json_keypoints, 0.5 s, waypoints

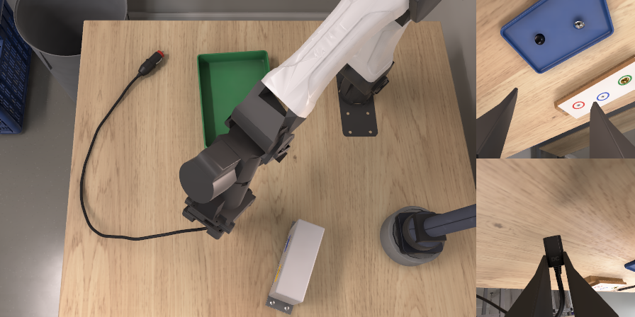R 336 -32 62, 28 46 -85, -79 61 7, 17. L 344 299 109, 33 -5 -94, 68 70 21, 75. Camera 355 144 848, -6 -34 -94, -100 4 5
{"right": {"points": [302.3, -86.3, 163.7, 350.3, -42.8, 61.0, 321.3, -20.4, 63.5]}, "left": {"points": [304.1, 304.5, 222.1, 376.3, 332.3, 118.8, 311.2, 265.8, 99.2]}}

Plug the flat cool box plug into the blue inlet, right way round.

{"right": {"points": [314.7, -65.5, 161.7, 312.8, -29.4, 46.4, 305.4, -5.9, 57.0]}}
